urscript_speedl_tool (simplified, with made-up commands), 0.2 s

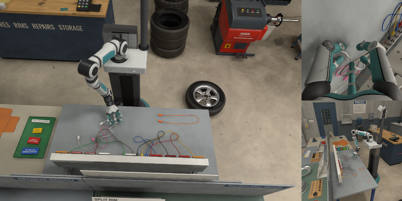R -234 1510 763, 28 72 -64, -31 -56 -77, 50, tips 0 -34 147, 31 -10 146, 20 27 146, -19 26 147, -31 -10 146. Base. Camera 2393, 3 84 54, 100 -4 0

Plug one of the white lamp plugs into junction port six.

speedl(in_tool([0.009, 0.010, -0.015, 0.00, 0.00, 0.00]), a=5)
rq_move(173)
set_thumb([0.000, 0.000, 0.000])
set_index([0.000, 0.000, 0.000])
set_middle([0.000, 0.000, 0.000])
set_ring([0.000, 0.000, 0.000])
set_little([0.000, 0.000, 0.000])
set_base([0.000, 0.000, 0.00])
